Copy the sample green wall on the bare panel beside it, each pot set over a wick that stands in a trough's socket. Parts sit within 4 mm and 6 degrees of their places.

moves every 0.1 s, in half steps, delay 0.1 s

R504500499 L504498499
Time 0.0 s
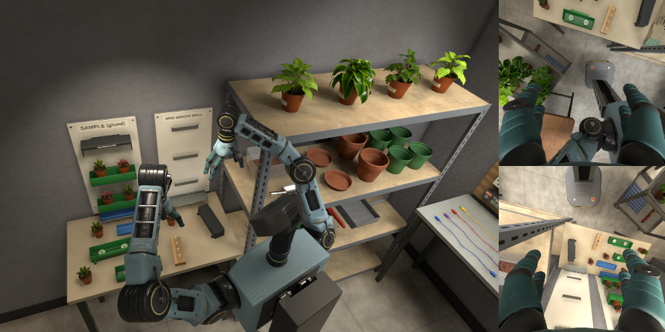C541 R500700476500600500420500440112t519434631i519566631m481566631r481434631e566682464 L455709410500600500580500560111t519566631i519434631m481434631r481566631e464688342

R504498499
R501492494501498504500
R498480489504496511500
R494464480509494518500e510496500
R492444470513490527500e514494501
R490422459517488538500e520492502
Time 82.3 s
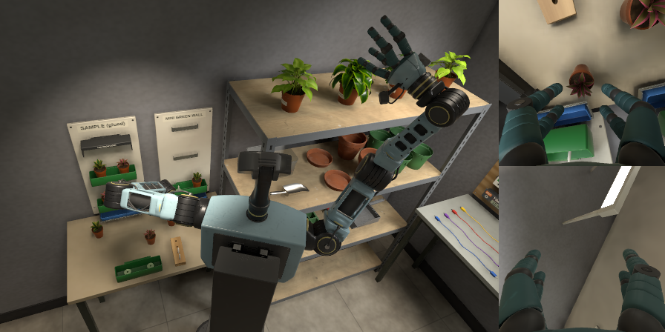C541 R582564445431468564477425438112t519434631i519566631m481566631r481434631e613653434 L436825527499597526400500496053t519535631i519465631m481465631r481536631e408727458

hold
L501498496
L500500498
L502516502
L502536509
L502558511
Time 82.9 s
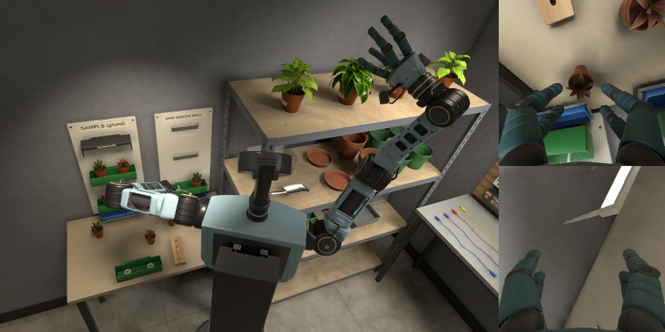C541 R582564445431467564477425438112t519434631i519566631m481566631r481434631e613653434 L436826527499597525400500496053t519535631i519465631m481465631r481536631e408728458

L502570511502500498500
L501570506
L502562502
L500540498e513520515
hold
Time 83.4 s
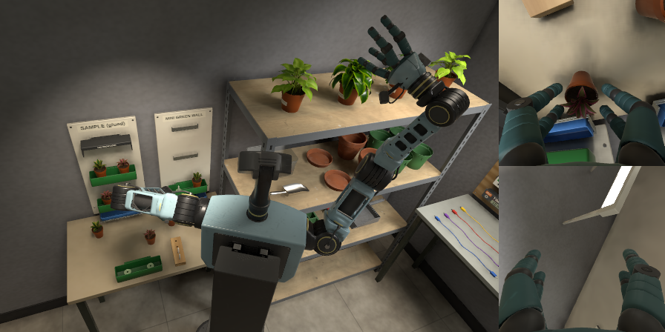C541 R582564445431468564477425438112t519434631i519566631m481566631r481434631e613653434 L436838529499597526400500496053t519535631i519465631m481465631r481536631e411735462

hold
Lt500495500i500505500m500505500r500495500
hold
Lt500495500i500505500m500505500r500495500
Lt500496500i500505500m500505500r500495500
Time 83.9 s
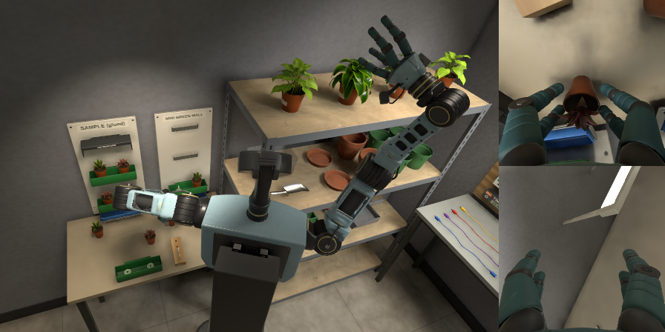C541 R582564445431467564477425438112t519434631i519566631m481566631r481434631e613653434 L436841528499597526400500496047t519532631i519468631m481468631r481533631e412736463

Lt500496500i500505500m500505500r500495500
Lt500496500i500505500m500506500r500495500
Lt500496501i500505500m500501500r500495500
Lt500496501i500505500r500500499
Lt500495500i500501500r500501500
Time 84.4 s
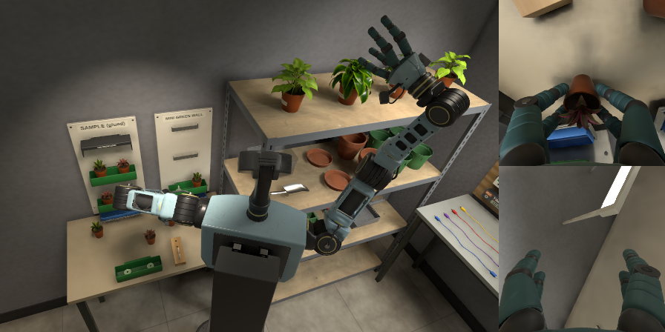C541 R582564445431467564477425438112t519434631i519566631m481566631r481434631e613653434 L436841528499597526400500496035t519526631i519475631m481473632r481527631e412736463

Lt500497498i500506498m500509498r500493498
Lt500494497i500512496m500514496r500487497
Lt500494498i500513496m500515496r500487497
L502498498i500511497m500512497
hold
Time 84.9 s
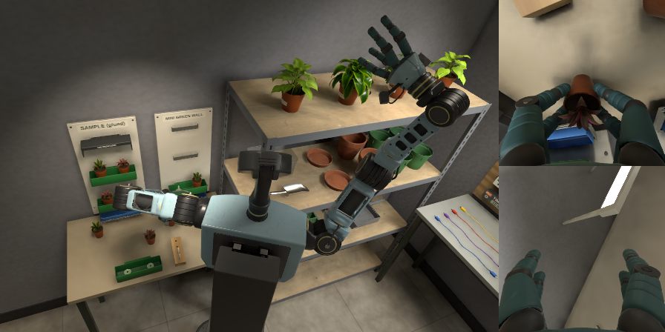C541 R582564445431468564477425438112t519434631i519566631m481566631r481434631e613653434 L436841528499597526400500496030t519523630i519477630m481475631r481526631e412736463

hold
L502478500500498500500
L502454502500496500500
L501418515500490500500
L503392525500484500500
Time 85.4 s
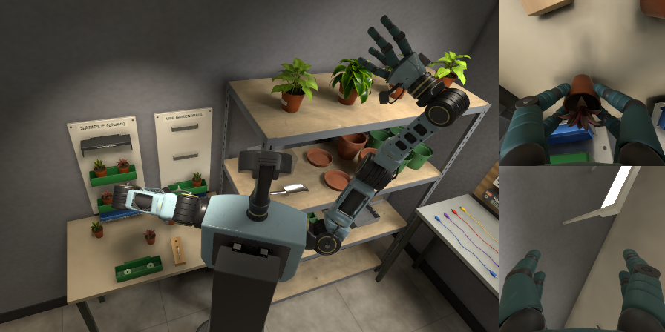C541 R582564445431467564477425438112t519434631i519566631m481566631r481434631e613653434 L436839529499597526400500495030t519524631i519477630m481475631r481526631e412735463

L507374538500478500500t500492498i500512497m500513497r500486497
L507370546500472500500t500491498i500514496m500515496r500484496
L505374558500470500500t500490497i500515495m500517495r500483495
L502382572500470500500
L496398591500470500500
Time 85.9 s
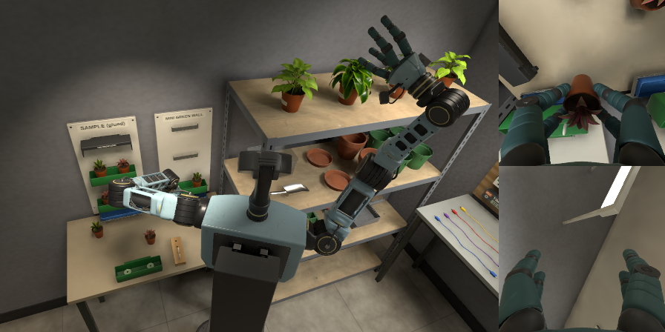C541 R582564445431467564477425438112t519434631i519566631m481566631r481434631e613653435 L437814538495596526402500479029t519523630i519477630m481475631r481525631e409728461

L489416604500472500500
L488438598500478500500
L490456580500484500500
L494474550502490500500
hold
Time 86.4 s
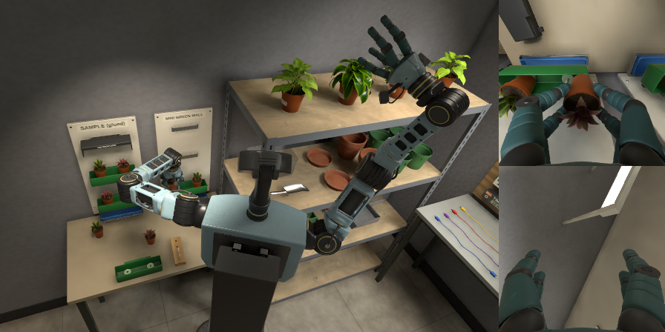C541 R582564445431468564477425438112t519434631i519566631m481566631r481434631e613653434 L435800556491597524407500463029t519523630i519477630m481475631r481525631e415731471

hold
hold
hold
hold
hold
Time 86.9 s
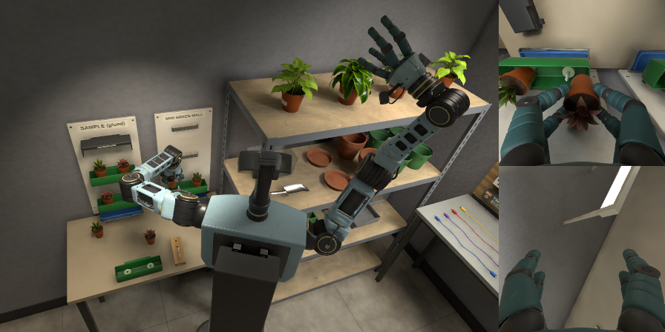C541 R582564445431467564477425438112t519434631i519566631m481566631r481434631e613653434 L434799558490596524408500462029t519523630i519477630m481475631r481525631e416731473

hold
L516500509502500500500
L529502518504500503500e516504522
L540508524505500503500
L542512525507500504500
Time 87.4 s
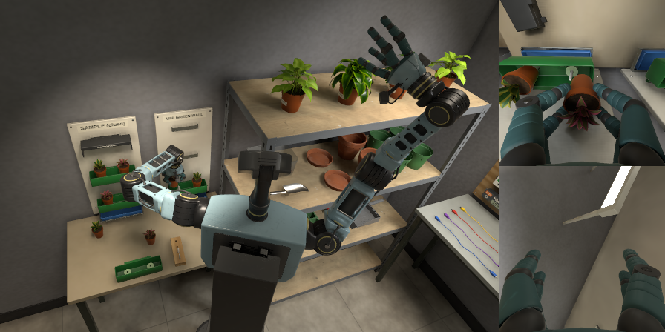C541 R582564445431468564477425438112t519434631i519566631m481566631r481434631e613653434 L437800559490596525408500462029t519523630i519477630m481475631r481525631e417732474

L531520518505500503500
L519526508
L508530502
L502534498
L500538498
